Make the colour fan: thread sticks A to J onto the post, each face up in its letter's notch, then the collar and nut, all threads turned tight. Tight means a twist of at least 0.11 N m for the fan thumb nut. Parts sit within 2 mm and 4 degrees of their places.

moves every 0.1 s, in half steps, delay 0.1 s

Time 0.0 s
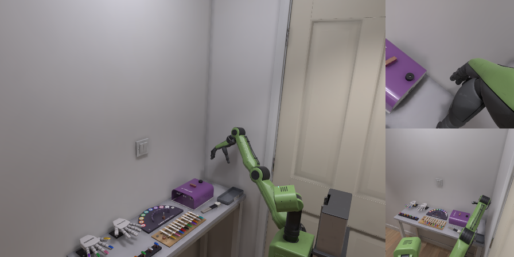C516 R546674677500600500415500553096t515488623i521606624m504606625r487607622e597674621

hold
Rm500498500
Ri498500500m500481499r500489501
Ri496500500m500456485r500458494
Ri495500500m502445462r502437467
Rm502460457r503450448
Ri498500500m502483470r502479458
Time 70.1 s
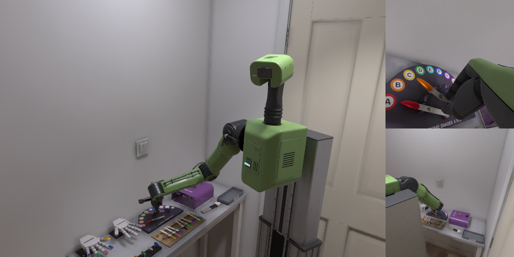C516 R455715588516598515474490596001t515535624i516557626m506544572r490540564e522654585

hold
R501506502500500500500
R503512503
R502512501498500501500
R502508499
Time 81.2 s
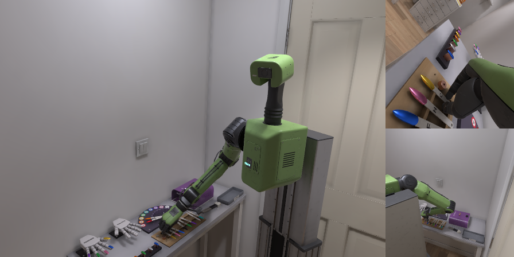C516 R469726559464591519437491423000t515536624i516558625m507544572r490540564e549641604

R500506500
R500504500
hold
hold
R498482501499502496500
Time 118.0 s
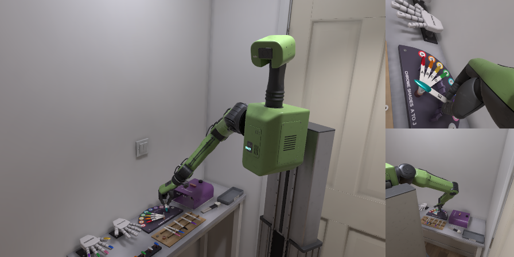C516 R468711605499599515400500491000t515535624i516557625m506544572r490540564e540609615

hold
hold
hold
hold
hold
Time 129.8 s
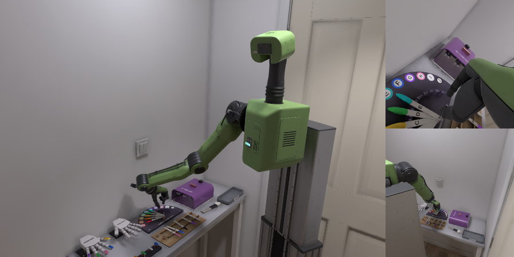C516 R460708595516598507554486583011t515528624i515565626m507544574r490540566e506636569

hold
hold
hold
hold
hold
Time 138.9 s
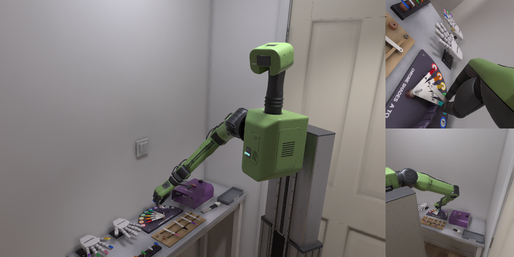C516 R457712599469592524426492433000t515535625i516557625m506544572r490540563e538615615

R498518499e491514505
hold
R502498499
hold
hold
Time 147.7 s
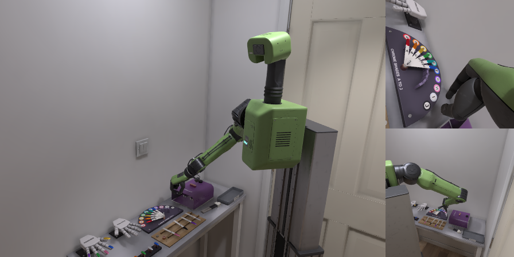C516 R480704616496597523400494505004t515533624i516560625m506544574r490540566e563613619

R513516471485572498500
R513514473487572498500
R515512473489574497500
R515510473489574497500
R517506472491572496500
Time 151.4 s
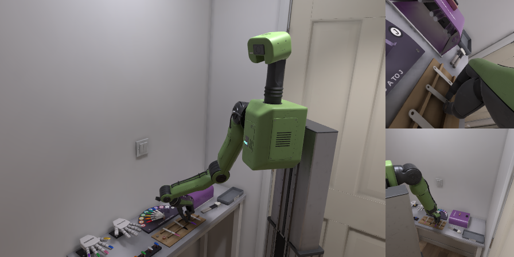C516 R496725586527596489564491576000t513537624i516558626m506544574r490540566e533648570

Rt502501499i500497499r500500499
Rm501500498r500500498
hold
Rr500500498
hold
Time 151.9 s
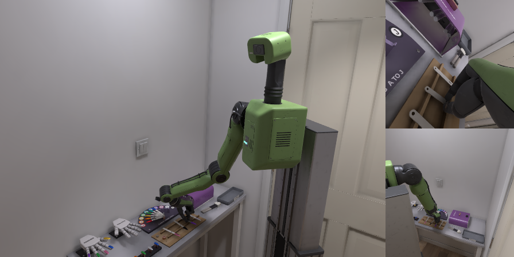C516 R496725586526596489564491576000t513537624i516556625m506544573r490540565e533648570

hold
hold
R505508503500500500500
R502512501
hold
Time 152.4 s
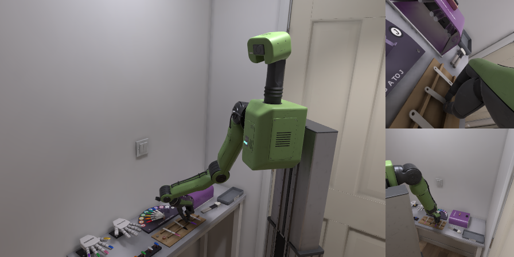C516 R496725586526596489564491576000t512537624i516556625m507544572r490540564e532648569

Rt505501500m500500499
hold
hold
R502484501500498500500
R496456499501492502500
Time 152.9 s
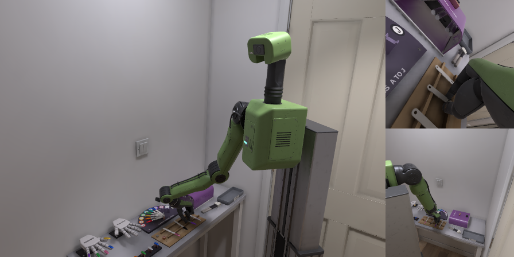C516 R496727586526596488564492576000t514536624i516558626m507544572r490540564e532648569

R494446502492474509500t500503500
R493446506485452513500
R487448514482438516500
R479452521484432517500
R467466530490432517500
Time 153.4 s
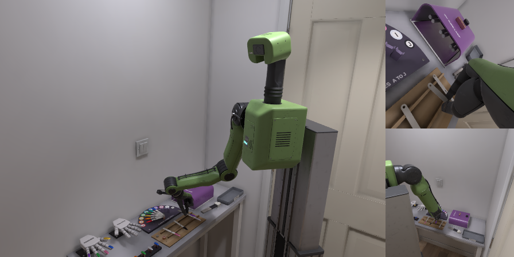C516 R494714587522597488538503592000t515536625i516558626m507544572r490540564e545648577

R458480541494430516500
R459492545497430511500
R467496543500428508500
R476498538504428505500
R481498535506428505500
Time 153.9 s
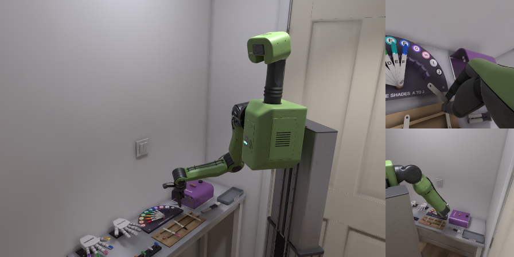C516 R484709598517598495475509596000t515536625i516558626m507544572r490540564e554642591

R484498530507428504500
R486500529509428504500
R486502529510428505500
R484504532512430505500
R485504534512430507500
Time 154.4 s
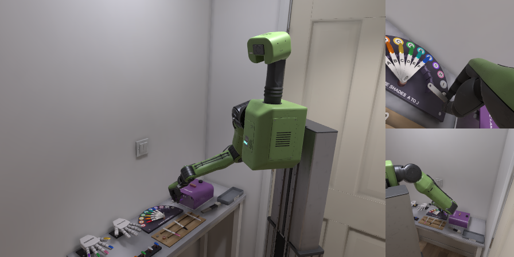C516 R479709607511599512421502561000t515536625i516558626m507544572r490540564e561633603

R483506534511432509500
R486506531510436512500
R487506529510442512500
R492504521507458510500
R496502514504474507500
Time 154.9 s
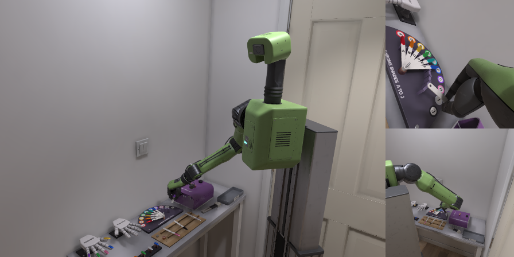C516 R475710615493597524401491506000t515536625i516558626m507544572r490540564e563624611

R497500505503488503500
hold
hold
hold
B500500501
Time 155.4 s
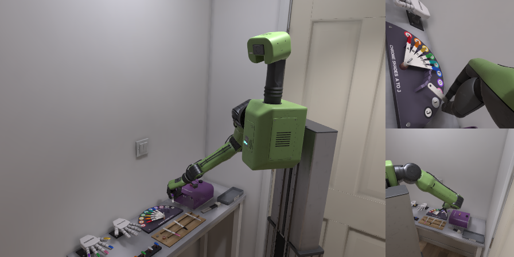C516 R474711617487596525401488493000t515536625i516558626m507544572r490540564e563623612

B500500511
B500500529
R498500499 B500500547
R497500497 B500500556
B500500555
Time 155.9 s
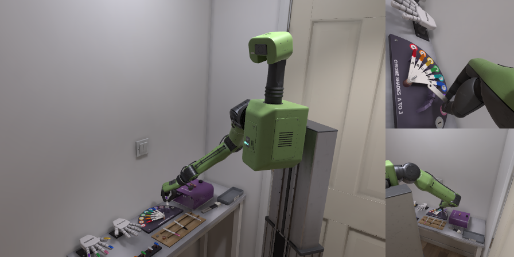C516 R464711607484596524402488484000t515536625i516558626m507544572r490540564e556623610

R499498498 B500500546
B500500529
hold
R503500503
hold
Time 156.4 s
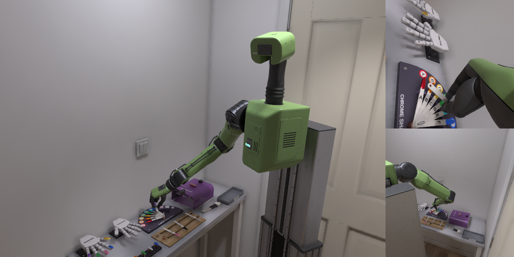C516 R454711592482596522404488473000t515536625i516558626m507544572r490540564e542623605

hold
hold
hold
R505500509504492501500
R511500522508484500500
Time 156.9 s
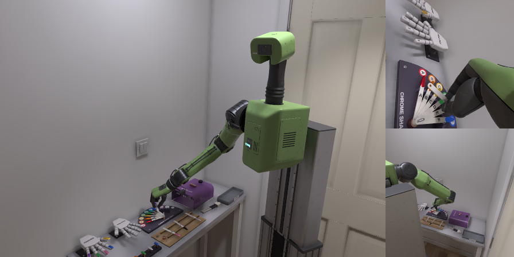C516 R454711593482596522405488473000t515536625i516558626m507544572r490540564e542623606

R521506536512478499500
R524514539515476500500
R519520530511484501500
R510520512
R504512501
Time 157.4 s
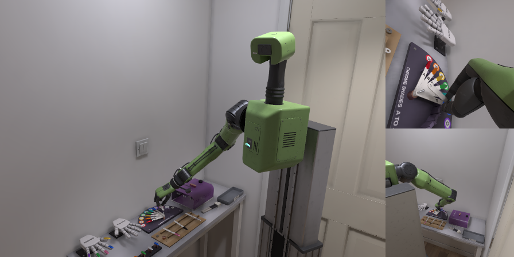C516 R459714601478593528410492457000t515536625i516558626m507544572r490540564e543620608

R502504499500500500500
hold
hold
R500506500501498502500
R501510502501496502500
R501510502501496502500
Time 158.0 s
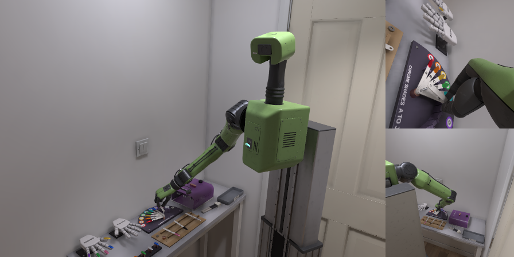C516 R459715601477593528411491456000t515536625i516558626m507544572r490540564e544622606

R500506500
R499506498
R499506498500500500500
R500506500
R500504500500500500500
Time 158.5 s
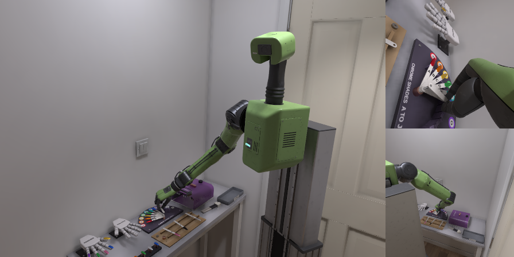C516 R459717601475593528412490454000t515536625i516558626m507544572r490540564e544624605

R500502500
hold
hold
R498500501
hold
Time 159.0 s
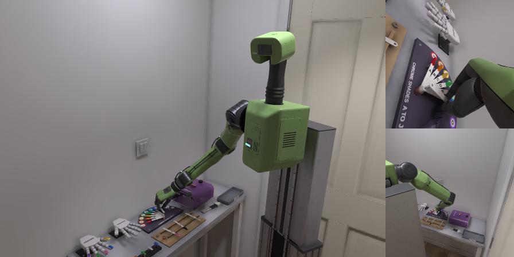C516 R459718601475593528411490455000t515536625i516558626m507544572r490540564e544625604

R498500499500500500500
R499500498
R501500498
hold
R502498501
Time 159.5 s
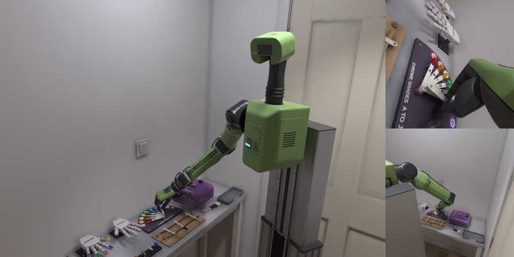C516 R459718601475593528411490455000t515536625i516558626m507544572r490540564e544625604

hold
R499500502
R498500501
R498500499
hold
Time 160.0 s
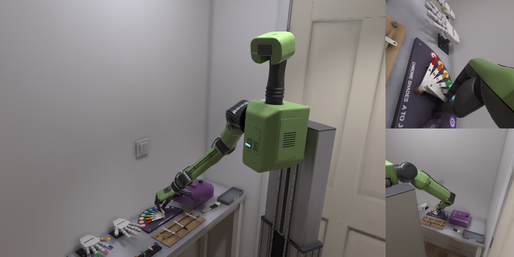C516 R459718602475593528411490455000t515536625i516558626m507544572r490540564e544625604

R499500498
R502500499
hold
hold
hold
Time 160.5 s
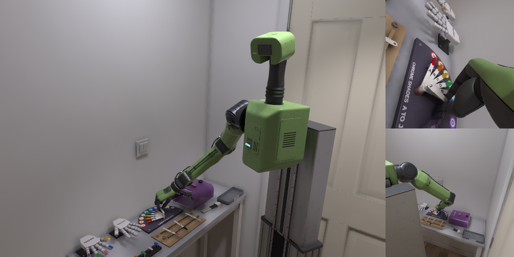C516 R459718601475593528411490455000t515536625i516558626m507544572r490540564e544625604

R500502500
R500506500
R501508498
R499508498501500502500
R500506500
R500502500500500500500
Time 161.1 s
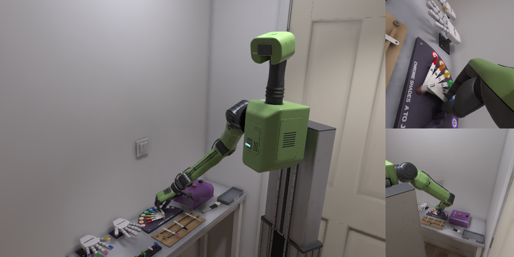C516 R459720601474592528412489455000t515536625i516558626m507544572r490540564e544627603

R502500499
hold
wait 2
Rt499502499i500498499
Rt501500500i500499500
Rt500498500i500502500
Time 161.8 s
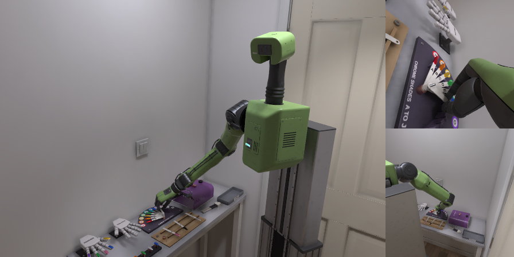C516 R459720601474593528412489455001t515535625i516558626m507544572r490540564e544626603

Rt500497500i499503500
Rt500496500i500504500
Rt500493500i499507500m500500501r500500501
Rt500495500m500500502
Rr500500502
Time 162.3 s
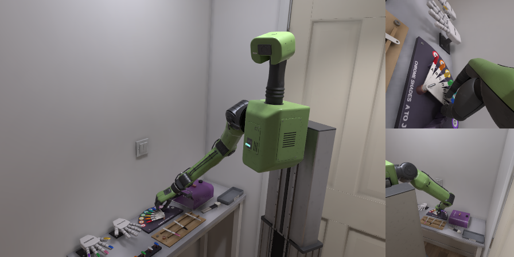C516 R459720601474593528412489455010t515529625i515564626m507544572r490540564e544626603

Ri500501500
hold
R500496500m500499501
R500492500
R500488500499500498500
R500484500t500501500
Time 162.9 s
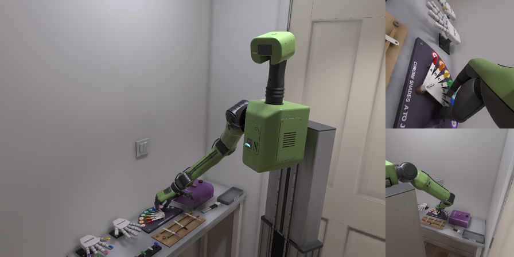C516 R459718601475593528411490455012t515528625i515566626m507543575r490540566e544625604

R498478499499500498500
R500476500
R500478500499500498500
R499482498499500498500
R500490500
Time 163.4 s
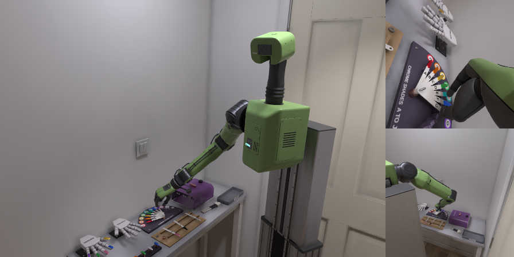C516 R459714601477593527411491455011t515529625i515566626m507543575r490540566e543621607

hold
R502498499
hold
hold
R493492492498510499500t500503499i500496499
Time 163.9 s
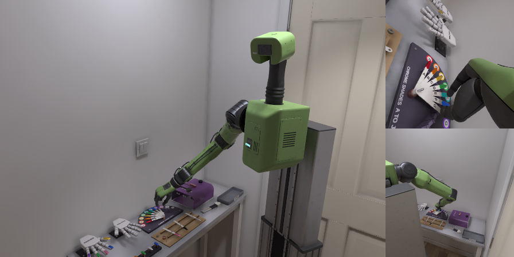C516 R459713601477593527411492455011t515529625i515566626m507543575r490540566e543619609

R488486481495522497500m500500498r500500499
R483484470490540495500m499500500r500500501
R483486461484556494500m500500499r500500499
R486492460480566495500m500500499
R492500465480568495500m500500498r500500498
